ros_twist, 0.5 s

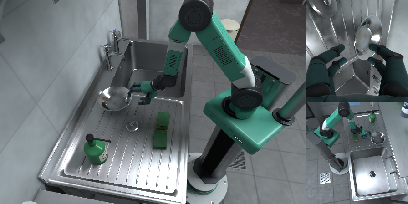R 365 -384 391, 42 -52 -74, 46 -58 67, 54, tips 18 -35 147, 18 35 147, -18 35 147, -18 -35 146. Camera 691 208 1139, -38 -52 -76, -81 58 1

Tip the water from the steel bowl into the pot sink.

twist: {linear: {x: 0.033, y: -0.049, z: -0.082}, angular: {x: -0.11, y: -0.09, z: 0.00}}
gripper: {position: 0.034}
thumb: {thumb_x: 0.000, thumb_y: 0.012, thumb_z: 0.000}
index: {index_x: 0.000, index_y: -0.013, index_z: 0.000}
middle: {middle_x: 0.000, middle_y: -0.013, middle_z: 0.000}
ring: {ring_x: 0.000, ring_y: 0.011, ring_z: 0.000}
